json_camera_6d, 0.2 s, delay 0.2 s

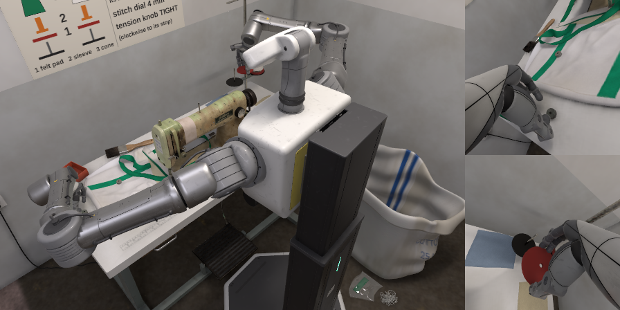R 56 -414 1660, 12 74 66, -29 -61 74, 70, tips 12 8 134, 26 94 136, 7 94 136, -11 47 60. L -560 192 1296, 4 75 66, 0 66 -75, 17, tips 16 -27 122, 18 -74 123, 7 -47 80, -11 -43 71. Base. Camera 1776, -4 -75 -66
{"right": {"position": [0.056, -0.414, 1.660], "rotation": [-0.951, 0.273, -0.143, -0.286, -0.609, 0.740], "gripper": 0.070, "thumb": [0.012, 0.008, 0.134], "index": [0.026, 0.094, 0.136], "middle": [0.007, 0.094, 0.136], "ring": [-0.011, 0.047, 0.060]}, "left": {"position": [-0.560, 0.192, 1.296], "rotation": [0.999, -0.031, -0.021, 0.005, 0.662, -0.749], "gripper": 0.017, "thumb": [0.016, -0.027, 0.122], "index": [0.018, -0.074, 0.123], "middle": [0.007, -0.047, 0.080], "ring": [-0.011, -0.043, 0.071]}, "base": [0.000, 0.000, 0.000]}

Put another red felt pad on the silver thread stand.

{"right": {"position": [0.006, -0.451, 1.729], "rotation": [-0.997, 0.071, -0.016, -0.059, -0.658, 0.750], "gripper": 0.055, "thumb": [0.012, 0.020, 0.133], "index": [0.025, 0.090, 0.136], "middle": [0.007, 0.087, 0.134], "ring": [-0.011, 0.047, 0.060]}, "left": {"position": [-0.560, 0.192, 1.296], "rotation": [0.999, -0.031, -0.021, 0.005, 0.663, -0.749], "gripper": 0.017, "thumb": [0.016, -0.027, 0.122], "index": [0.018, -0.074, 0.123], "middle": [0.007, -0.047, 0.079], "ring": [-0.011, -0.043, 0.071]}, "base": [0.000, 0.000, 0.000]}
